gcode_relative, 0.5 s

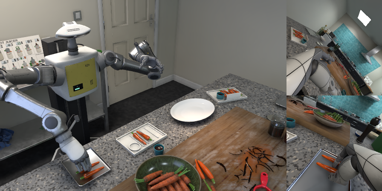R 705 -385 22, 2 21 -98, 99 -10 0, 8, tips 16 33 134, 17 68 135, 7 47 80, -11 44 72. L 520 213 236, 63 -77 -8, -77 -64 5, 104, tips 9 10 133, 25 -112 135, 6 -113 135, -11 -113 131. Base. Camera 1385 -763 777, -60 63 -49, 72 69 1

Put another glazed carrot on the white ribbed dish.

T1 G91 G1 X0.0 Y0.0 Z0.0 A0.0 B0.0 C0.0 S0.7
T1 M100 (thumb) 0.6 3.4 0.0
T1 M100 (index) 0.2 -4.8 -0.4
T1 M100 (ring) 0.0 0.0 -1.1
